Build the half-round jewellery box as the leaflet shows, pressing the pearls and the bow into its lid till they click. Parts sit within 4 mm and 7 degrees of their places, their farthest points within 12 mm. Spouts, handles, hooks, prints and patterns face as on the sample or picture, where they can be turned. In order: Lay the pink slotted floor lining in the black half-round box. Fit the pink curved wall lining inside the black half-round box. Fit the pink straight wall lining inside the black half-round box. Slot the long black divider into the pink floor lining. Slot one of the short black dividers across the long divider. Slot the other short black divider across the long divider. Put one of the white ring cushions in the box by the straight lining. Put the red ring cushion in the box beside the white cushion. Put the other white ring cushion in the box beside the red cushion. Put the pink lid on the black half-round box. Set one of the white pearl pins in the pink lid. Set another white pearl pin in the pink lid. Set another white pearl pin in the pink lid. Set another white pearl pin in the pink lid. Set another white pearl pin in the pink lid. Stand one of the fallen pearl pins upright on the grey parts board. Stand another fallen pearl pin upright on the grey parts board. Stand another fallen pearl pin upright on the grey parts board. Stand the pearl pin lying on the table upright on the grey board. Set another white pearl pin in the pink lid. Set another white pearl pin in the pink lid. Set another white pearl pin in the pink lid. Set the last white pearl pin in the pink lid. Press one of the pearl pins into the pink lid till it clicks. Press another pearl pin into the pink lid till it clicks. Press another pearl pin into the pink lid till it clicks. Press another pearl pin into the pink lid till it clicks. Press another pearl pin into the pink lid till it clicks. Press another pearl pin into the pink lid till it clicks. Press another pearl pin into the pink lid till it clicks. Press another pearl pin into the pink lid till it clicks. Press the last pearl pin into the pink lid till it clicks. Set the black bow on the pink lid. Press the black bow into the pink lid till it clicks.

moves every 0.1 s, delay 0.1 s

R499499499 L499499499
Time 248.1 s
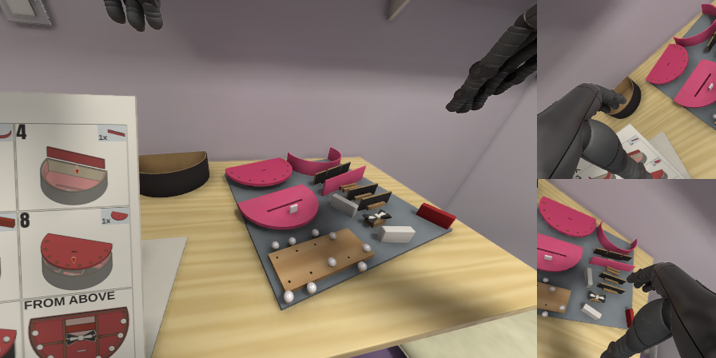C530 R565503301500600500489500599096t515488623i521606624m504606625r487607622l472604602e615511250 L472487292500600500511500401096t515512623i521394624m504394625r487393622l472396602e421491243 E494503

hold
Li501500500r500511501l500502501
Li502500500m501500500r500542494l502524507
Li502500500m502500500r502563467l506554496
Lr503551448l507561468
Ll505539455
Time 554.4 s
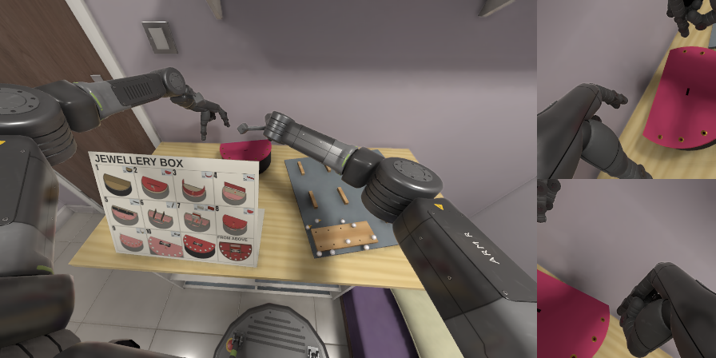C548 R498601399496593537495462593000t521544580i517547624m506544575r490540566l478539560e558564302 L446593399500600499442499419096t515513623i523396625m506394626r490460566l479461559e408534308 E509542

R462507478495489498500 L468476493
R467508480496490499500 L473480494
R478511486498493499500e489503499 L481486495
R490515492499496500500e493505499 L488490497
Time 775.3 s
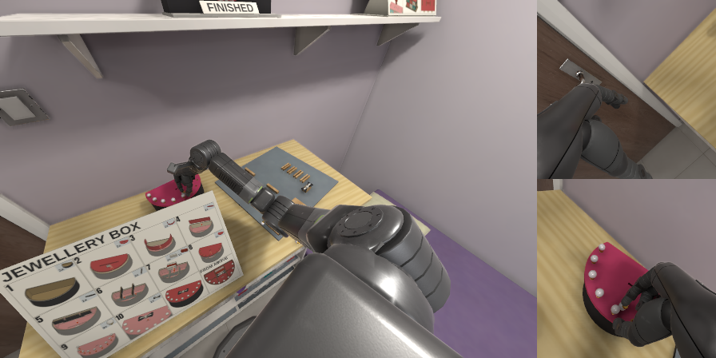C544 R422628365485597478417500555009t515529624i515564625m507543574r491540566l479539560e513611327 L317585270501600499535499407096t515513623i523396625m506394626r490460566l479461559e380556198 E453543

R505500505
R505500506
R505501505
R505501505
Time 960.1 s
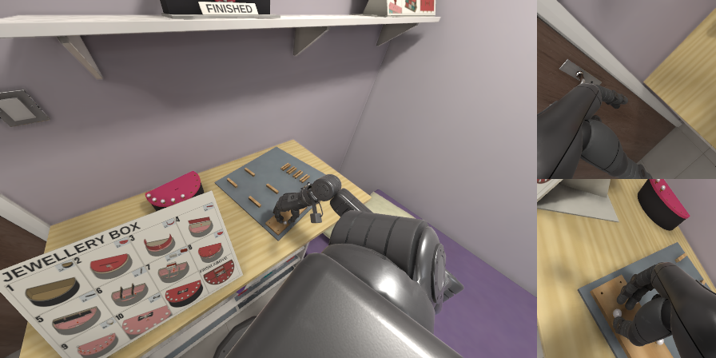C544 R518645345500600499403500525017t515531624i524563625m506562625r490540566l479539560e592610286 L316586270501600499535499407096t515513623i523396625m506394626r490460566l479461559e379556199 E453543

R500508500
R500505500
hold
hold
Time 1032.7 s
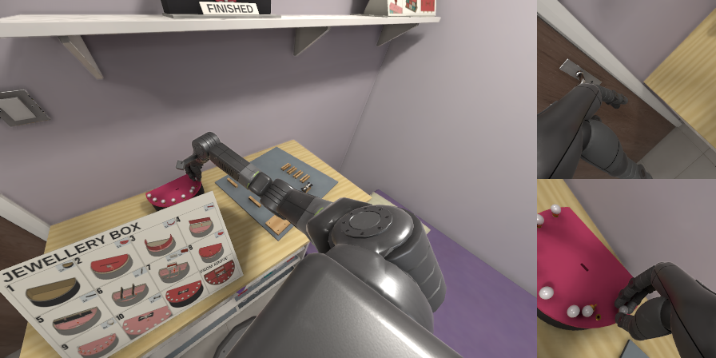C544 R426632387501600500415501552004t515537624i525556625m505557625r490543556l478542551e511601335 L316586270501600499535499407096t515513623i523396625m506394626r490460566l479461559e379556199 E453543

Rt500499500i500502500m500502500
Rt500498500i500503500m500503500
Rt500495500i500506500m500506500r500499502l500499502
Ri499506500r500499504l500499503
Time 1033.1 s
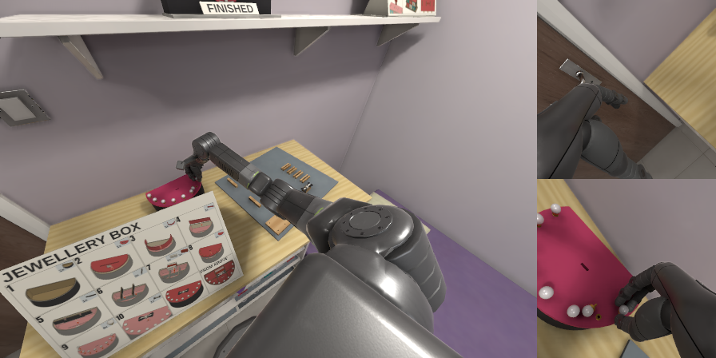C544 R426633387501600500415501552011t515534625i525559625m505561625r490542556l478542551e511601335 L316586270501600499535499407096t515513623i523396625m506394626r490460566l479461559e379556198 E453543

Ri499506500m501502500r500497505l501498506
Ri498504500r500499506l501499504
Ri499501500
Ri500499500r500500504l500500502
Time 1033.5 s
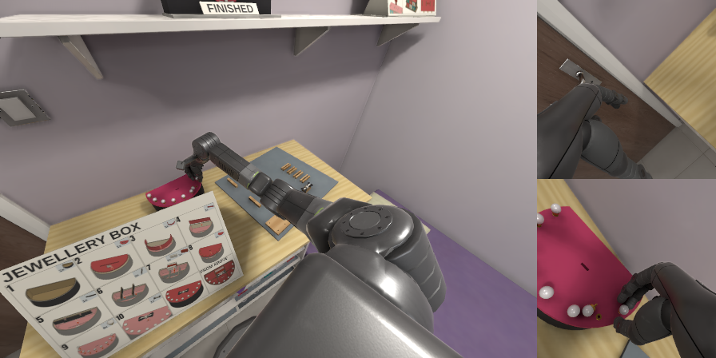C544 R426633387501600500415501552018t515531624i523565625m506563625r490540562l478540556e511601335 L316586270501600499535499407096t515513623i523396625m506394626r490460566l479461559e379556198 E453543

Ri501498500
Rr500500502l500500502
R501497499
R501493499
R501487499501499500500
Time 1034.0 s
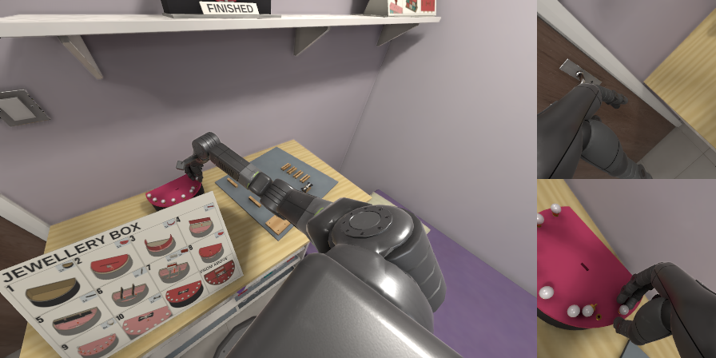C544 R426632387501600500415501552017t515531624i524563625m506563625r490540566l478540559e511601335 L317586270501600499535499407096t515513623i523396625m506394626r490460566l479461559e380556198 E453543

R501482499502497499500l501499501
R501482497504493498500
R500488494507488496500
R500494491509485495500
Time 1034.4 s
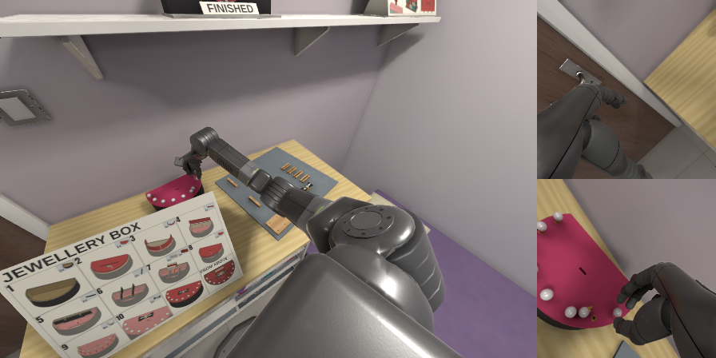C544 R426627386502600503412501548017t515531624i524563625m506563625r490540566l479539559e511599336 L317586270501600499535499407096t515513623i523396625m506394626r490460566l479461559e379556198 E453543

R500497490510484496500
R500498490511484497500
R501499491511484497500
R501498491511483497500
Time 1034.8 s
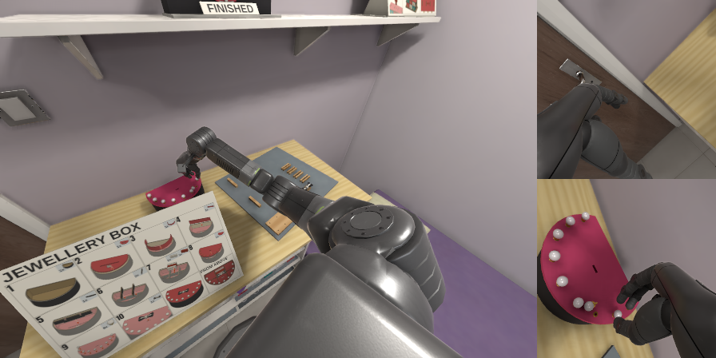C544 R426625383506598520403501526017t515531624i524563625m506563625r490540566l479539560e514600337 L317586270501600499536499407096t515513623i523396625m506394626r490460566l479461559e380556198 E453543

R501498491511483499500
R501499490511483500500
R502499491511484500500
R502498491512484500500
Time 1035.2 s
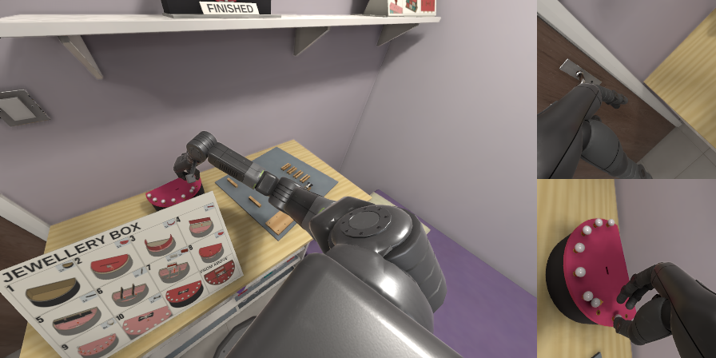C544 R426625380502594534400500505017t515531624i524563625m506563625r490540566l479539560e518601337 L316586270501600499535499407096t515513623i523396625m506394626r490460566l479461559e380556198 E453543

R502499491512484501500
R502499491511484502500
R502499491511483502500
R502498492511483503500
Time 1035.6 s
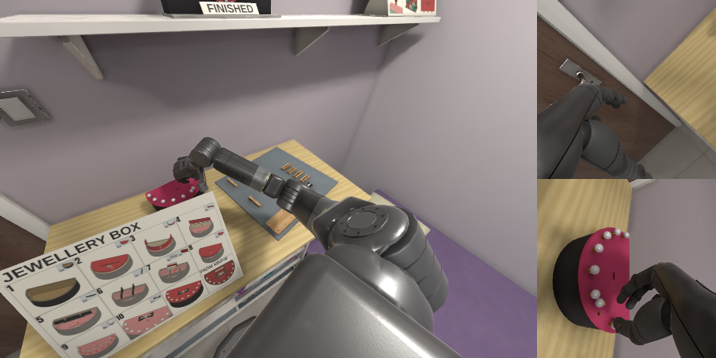C544 R425624377491587549402500482017t515531624i524563625m506563625r490540566l479539560e524602338 L316586270501600499535499407096t515513623i523396625m506394626r490460566l479461559e379556198 E453543

R502498492510484504500
R502499493508487504500
R502499495506490503500
R502500497504493502500
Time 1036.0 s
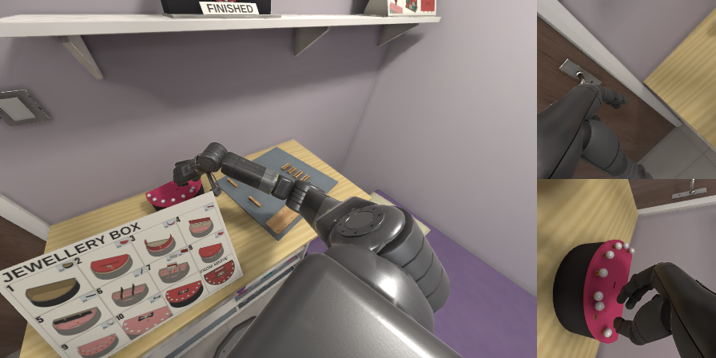C544 R425624374476578557408500461017t515531624i524563625m506563625r490540566l479539560e530603338 L316586270501600499535499407096t515513623i523396625m506394626r490460566l479461559e379556198 E453543

R501499499
R501499499501499500500
hold
hold
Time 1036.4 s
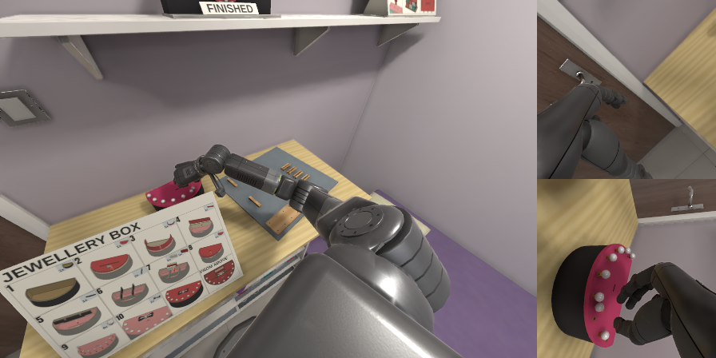C544 R425624374471576558410500455017t515531624i524563625m506563625r490540566l479539560e532603338 L316586270501600499535499407096t515513623i523396625m506394626r490460566l479461559e379556199 E453543

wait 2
Rt500498500i499502501m500499500
R501499500t500488502i499514503m499491494
Rt500473502i496529502m499480474
Rt501464499i496536498m499483461
Rt500469497i494528496m501492460
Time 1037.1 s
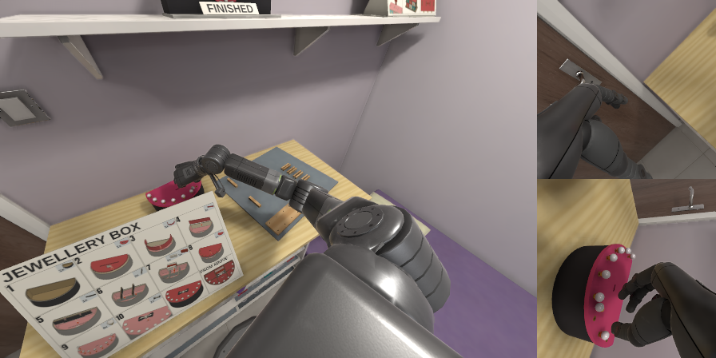C544 R425624374471576559410500455031t514519627i523578628m505552616r490540566l479539560e532603338 L316586270501600499535499407096t515513623i523396625m506394626r490460566l479461559e379556199 E453543

Ri494515496
Rt500492498i496505498m501500489
hold
hold
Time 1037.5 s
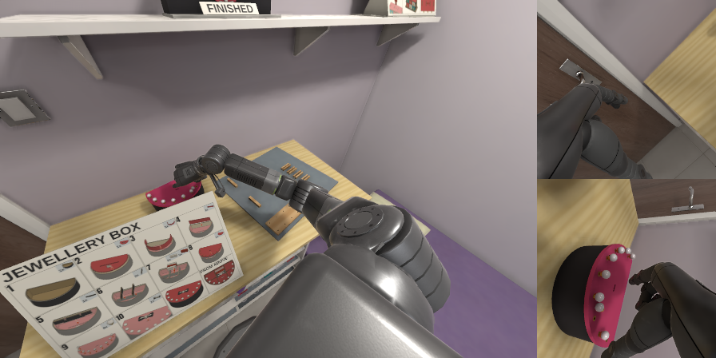C544 R425624374471576559410500455071t515489623i516605624m506544576r490540566l479539560e532603338 L316586270501600499535499407096t515513623i523396625m506394626r490460566l479461559e379556198 E453543

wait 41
Rt500503501i500497501
R501500500t500508501i500492501
Rt500511501i500489501
R501501499t500512500i500487500
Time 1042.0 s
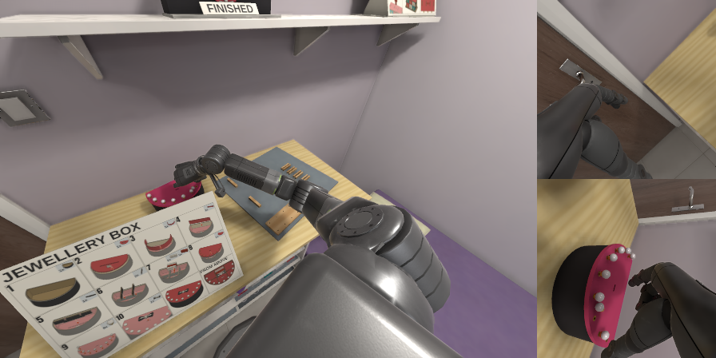C544 R425624374471576559410500455063t515494624i515599625m506543575r490540566l479539560e532603338 L316586270501600499535499407096t515513623i523396625m506394626r490460566l479461559e379556199 E453543

R501501499t500511500i500487500
Rt500512500i500486500
R501500500t500514500i500486500
R501501500t500513500i500487500
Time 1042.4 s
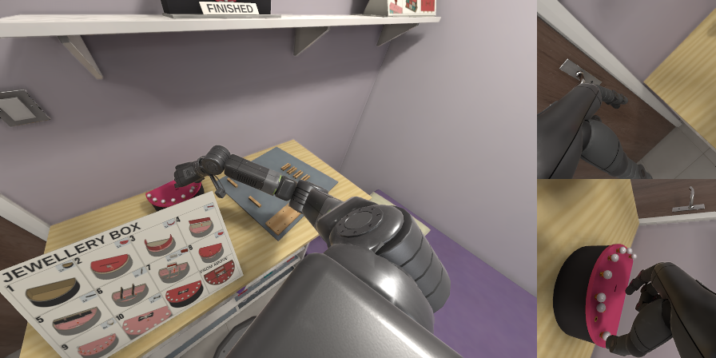C544 R425625374471576559410500455040t515508624i515582625m506543575r490540566l479539560e532603338 L316586270501600499535499407096t515513623i523396625m506394626r490460566l479461559e379556199 E453543

Rt500511500i500488500
R501500499t500509500i500489500
R501500499t500509500i500491500
Rt500510500i499496500
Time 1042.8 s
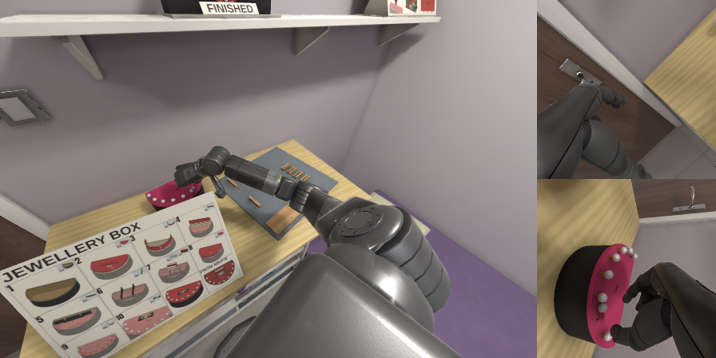C544 R425625374471576559410500455019t515522624i515568625m506543575r490540566l479539560e532603338 L316586270501600499535499407096t515513623i523396625m506394626r490460566l479461559e379556199 E453543

R501501500t500500499
Rt501512496i502486496m500500498r500500499l500500499
R501501499t500502500i500498500m500501500r500500501l500501500
Rt501511498i502490497m500500499r500500499
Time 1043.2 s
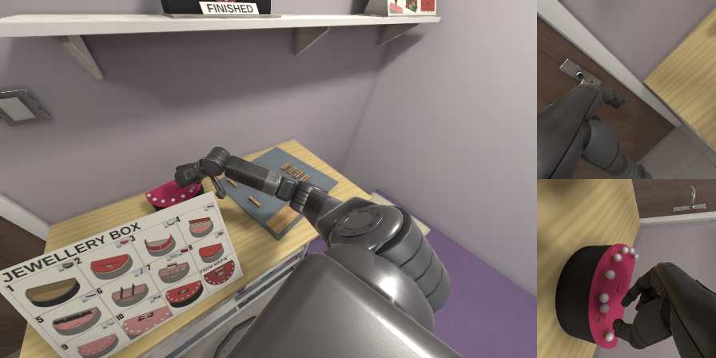C544 R425626374471576559410500455005t515531623i516558624m506543574r490540565l479539559e532604338 L316586270501600499535499407096t515513623i523396625m506394626r490460566l479461559e379556199 E453543

R501500499t503526490i505477489m500500497r500500498l500500498
R501500500t500497501i500503501m500500501r499500500l500499500
Rt499491503i498512504r500500501
R502500500m500500502
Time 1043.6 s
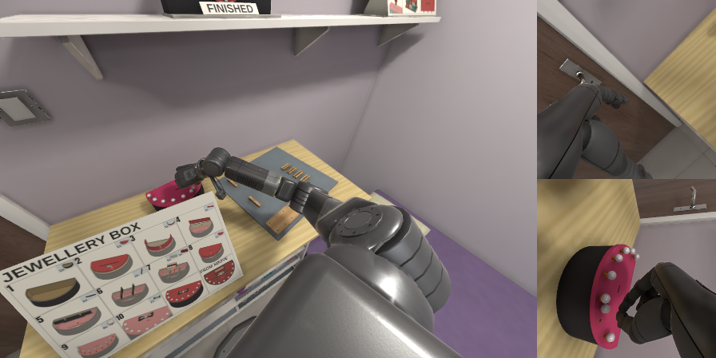C544 R425627373471576559410500455000t516538622i517554623m506543573r490540565l479539559e533604338 L316586270501600499535499407096t515513623i523396625m506394626r490460566l479461559e379556199 E453543

R501500500l500500501
R501500500
R501500499
R501500499
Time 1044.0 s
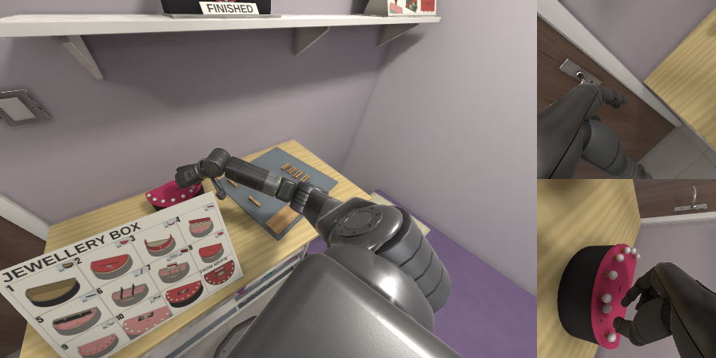C544 R425627374471576559410500455007t515531624i515562625m507543574r490540566l478539560e533604337 L316586270501600499535499407096t515513623i523396625m506394626r490460566l479461559e379556199 E453543

R501501500
hold
R501500499
R501501499
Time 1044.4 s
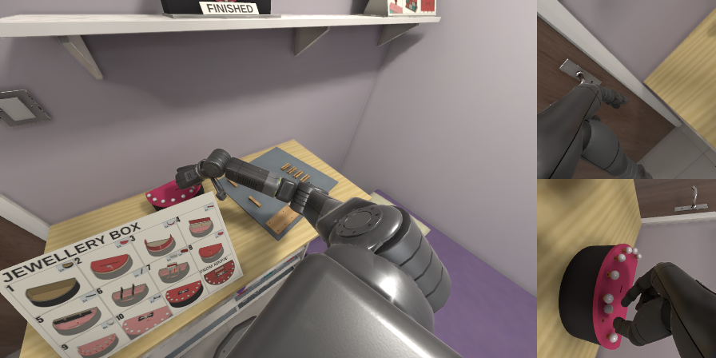C544 R425628374471576559410500455007t515531624i515562625m507543574r490540566l478539560e533604337 L316586270501600499535499407096t515513623i523396625m506394626r490460566l479461559e379556199 E453543

R501505499
R501508500
R501509500
R501509500
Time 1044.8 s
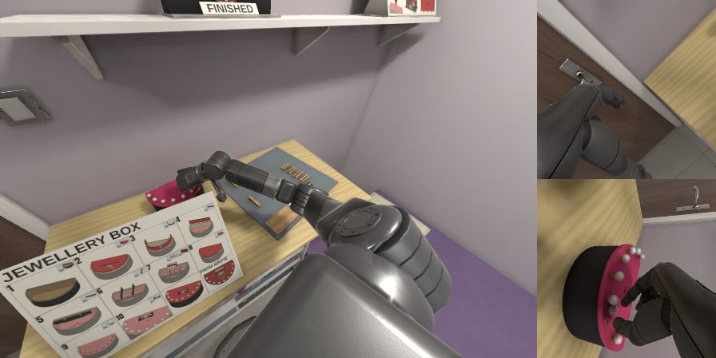C544 R425631373471576559410500455007t515531624i515562625m507543574r490540566l478539560e533605336 L316586270501600499535499407096t515513623i523396625m506394626r490460566l479461559e379556199 E453543

hold
hold
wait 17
R501500499
R501501499
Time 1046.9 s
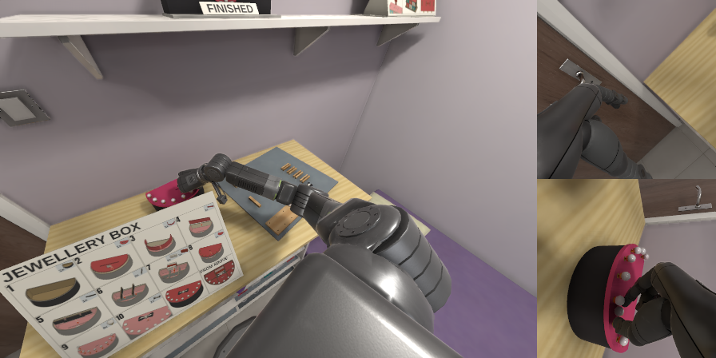C544 R425632373471576559410500455007t515531624i515562625m507543574r490540566l478539560e533606336 L316586270501600499535499407096t515513623i523396625m506394626r490460566l479461559e379556199 E453543

R501501500
R501501500
hold
hold
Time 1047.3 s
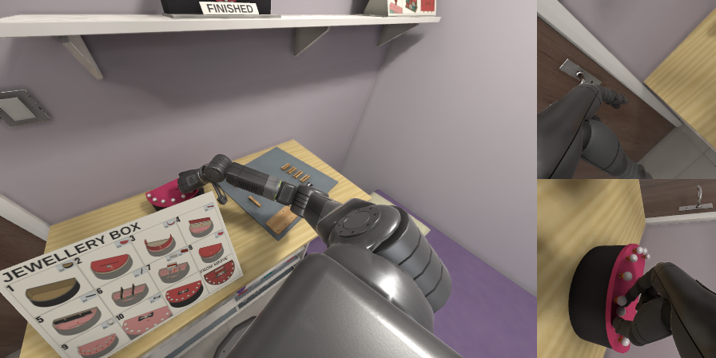C544 R425633373471576559410500455007t515531624i515562625m507543574r490540566l478539560e533606336 L316586270501600499535499407096t515513623i523396625m506394626r490460566l479461559e379556199 E453543

hold
Rt500502500i500499500
hold
Rt500505499i500496499m500500498r500500498l501501498
Rm500500497r500500497l501500497
Rm500500497
Rm500500497r500500497l500500498
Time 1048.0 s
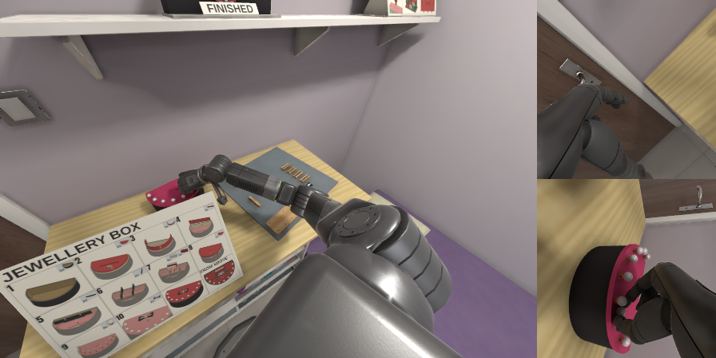C544 R425633373471576559410500455003t515534624i516560625m507544573r490540564l479539558e533606336 L316586270501600499536499407096t515513623i523396625m506394626r490460566l479461559e379556199 E453543

Rm500500497l500501498
Rr500501498
hold
Rm500500499
Ri500497499
Rt500502499l500500499
Rm500500499r499500499
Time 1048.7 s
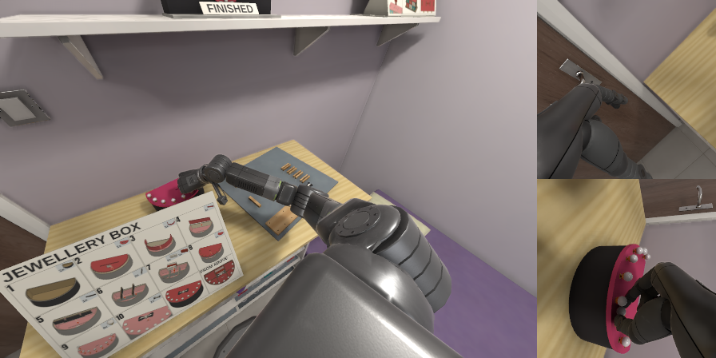C544 R425633373471576559410500455003t515534624i516560625m507544569r490541561l479540555e533606336 L316586270501600499535499407096t515513623i523396625m506394626r490460566l479461559e379556199 E453543

hold
hold
hold
hold
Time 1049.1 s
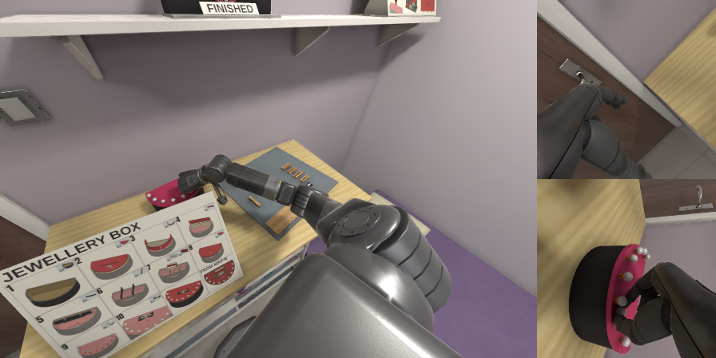C544 R425633373471576559410500455003t515534623i516560625m507544568r490541560l478540554e533606336 L316586270501600499535499407096t515513623i523396625m506394626r490460566l479461559e379556199 E453543

hold
Ri500498500
hold
hold
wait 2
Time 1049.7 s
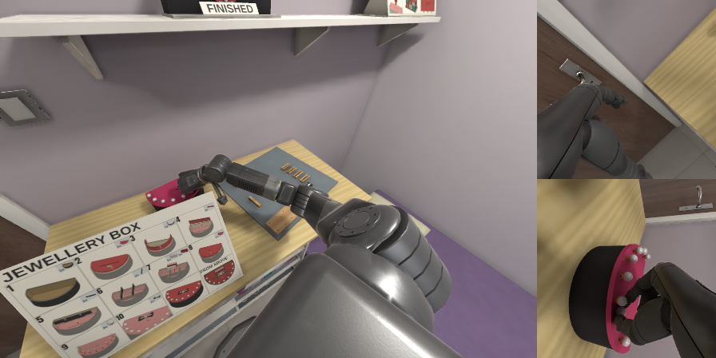C544 R425633373471576559410500455003t515534623i516560625m507544568r490541560l478540554e533606336 L316586270501600499535499407096t515513623i523396625m506394626r490460566l479461559e379556199 E453543

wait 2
Rt501502500
Ri501497499
hold
Rt500503500
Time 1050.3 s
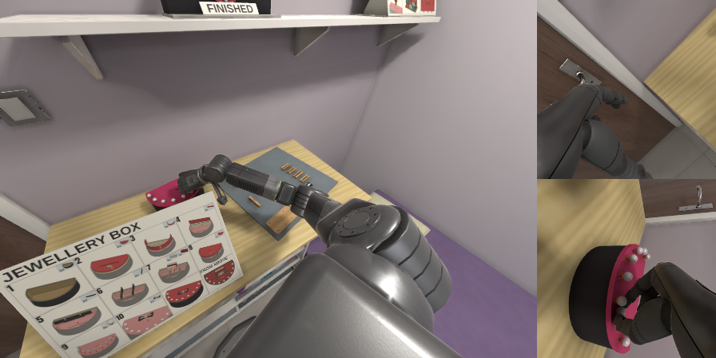C544 R425633373471576559410500455003t515534624i516560625m507544568r490541560l478540554e533606336 L316586270501600499536499407096t515513623i523396625m506394626r490460566l479461559e379556199 E453543

Ri500497499
Rt500504499m500500499
Ri500496499r500501499
Rt501505499l500501499
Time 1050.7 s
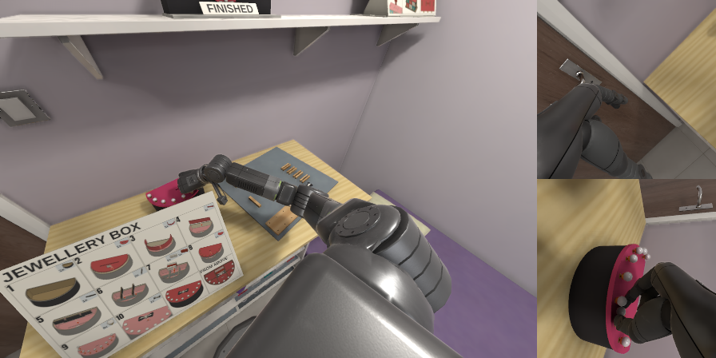C544 R425633373471576559410500455002t515534624i516560625m507544567r490541560l478540554e533606336 L316586270501600499535499407096t515513623i523396625m506394626r490460566l479461559e379556199 E453543

hold
hold
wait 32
R501495500
R502491500
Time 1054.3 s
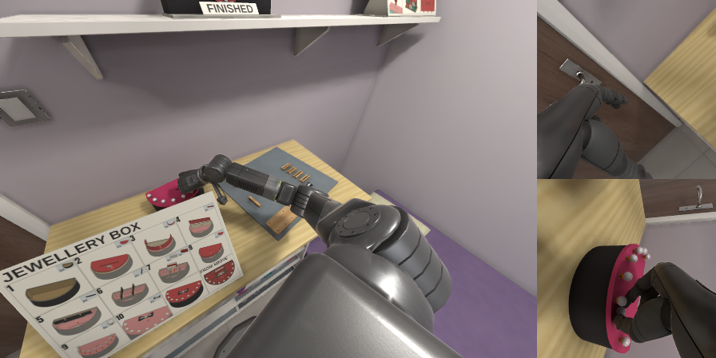C544 R425633373471576559410500455002t515535624i516560625m507544567r490542559l478541554e533606336 L316586270501600499535499407096t515513623i523396625m506394626r490460566l479461559e379556199 E453543

R505486499498501500500t500503499
R511485498495501499500t499503499
R521489496490503498500m500500501r500500501l501499501
R530496494485504496500
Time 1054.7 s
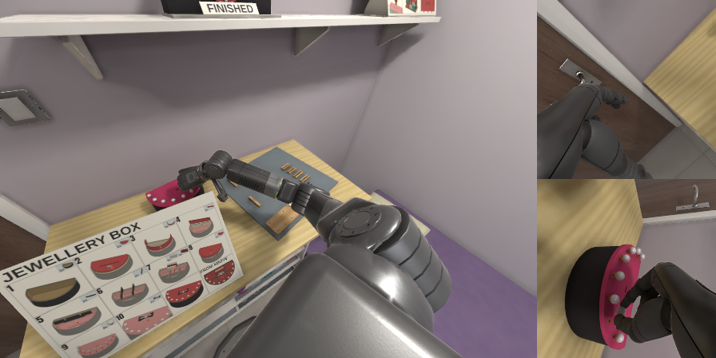C544 R427629373472578557410499456002t515534624i516560625m507544567r490542559l478541554e534604337 L316586270501600499535499407096t515513623i523396625m506394626r490460566l479461559e379556199 E453543

R535502494482505495500
R536502494482505496500e521498500
R535502493482505496500t501504499
R535502494482505496500i501497499
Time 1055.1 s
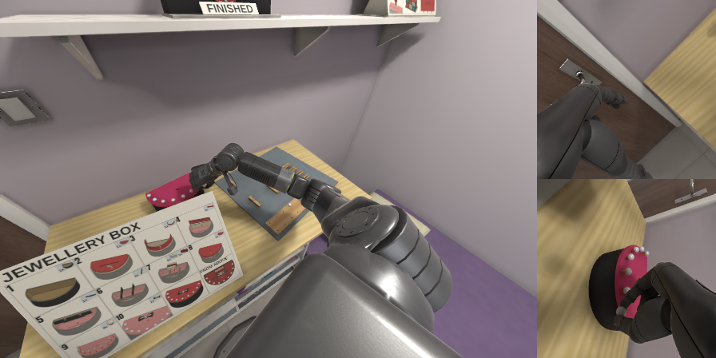C544 R440629370480590539407495463002t515534624i516559625m507544568r490542560l479540555e543602338 L316586270501600499536499407096t515513623i523396625m506394626r490460566l479461559e379556198 E453543

R535503495482506496500i501496499
R535504494482506496500i500497499
R535503493482505496500
R535503494482505496500
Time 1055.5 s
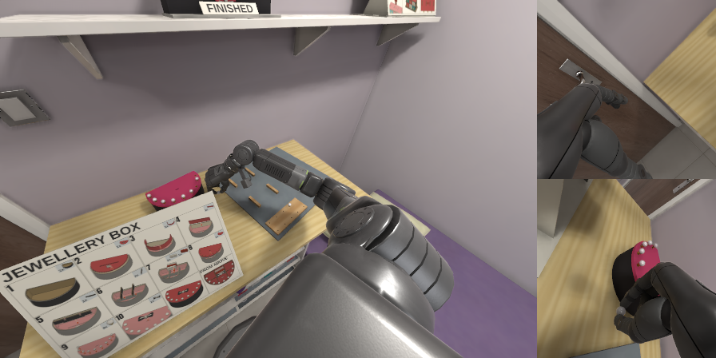C544 R455631367487598516404492472002t515534624i516560625m507544568r490542560l479540555e552601338 L316586270501600499535499407096t515513623i523396625m506394626r490460566l479461559e379556199 E453543

R536504494482506495500t500503499
R535505494483506495500
R535505494483505496500
R535505494482505496500
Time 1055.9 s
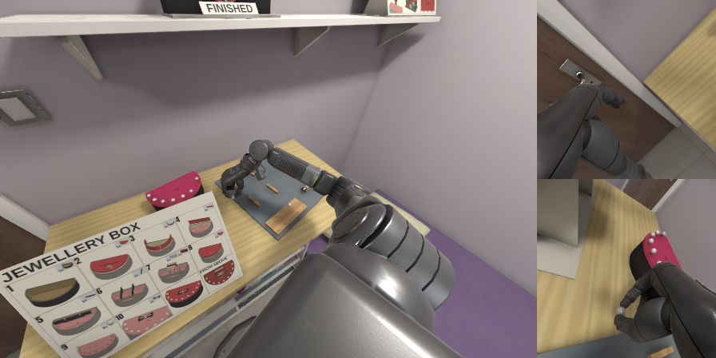C544 R469633364494600492402493481002t515534624i516560625m507544568r490542560l479540555e561598337 L316586270501600499535499407096t515513623i523396625m506394626r490460566l479461559e379556199 E453543

R536505494482505496500
R535506494482505496500
R535506494482506496500
R535506493482506497500
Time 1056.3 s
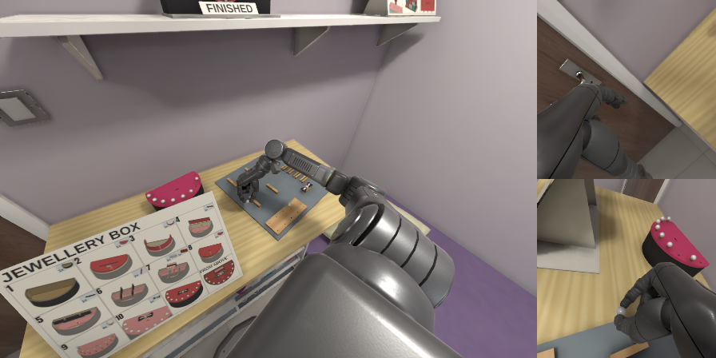C544 R483635361498595468401494490002t515534624i516560625m507544568r490542560l479540555e569596335 L316586270501600499535499407096t515513623i523396625m506394626r490460566l479461559e379556199 E453543

R536506493482505497500
R536507493482505497500
R536507494482505498500
R535508493482505499500
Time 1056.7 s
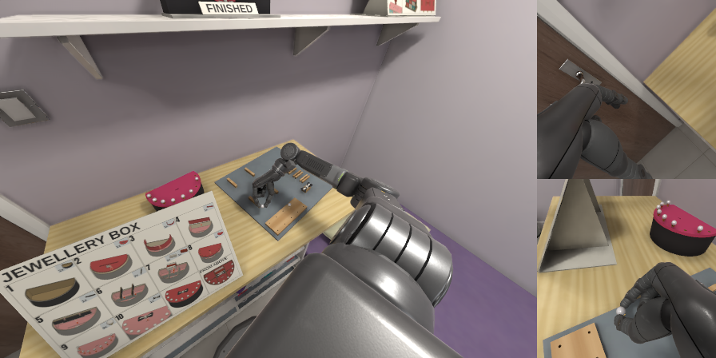C544 R498638358498584445400497500002t515534624i516560625m507544568r490542560l479540555e576594331 L316586270501600499535499407096t515513623i523396625m506394626r490460566l479461559e379556199 E453543

R530511494485504499500
R523514495488503499500
R513514496
R505512497
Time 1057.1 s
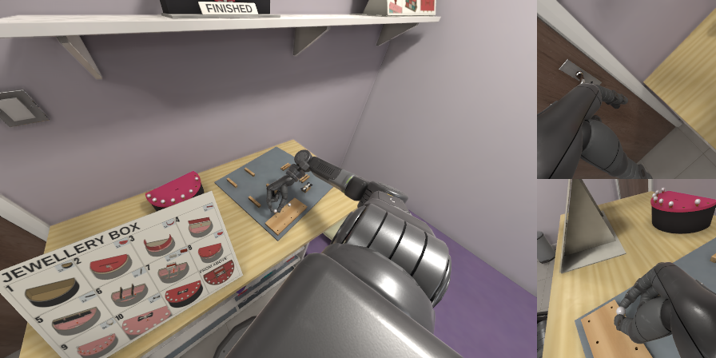C544 R510642355495570429400499506002t515534624i516560625m507544568r490542560l479540555e579595328 L316586270501600499535499407096t515513623i523396625m506394626r490460566l479461559e379556199 E453543

R501507499
hold
R500500500500500500500
hold
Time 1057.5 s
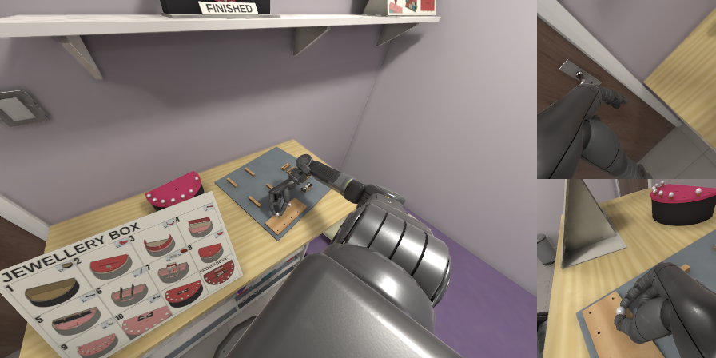C544 R511645355495569427400500506002t515534624i516560625m507544568r490542560l479540555e578596328 L316586270501600499535499407096t515513623i523396625m506394626r490460566l479461559e379556199 E453543

hold
hold
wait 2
R499499498
hold
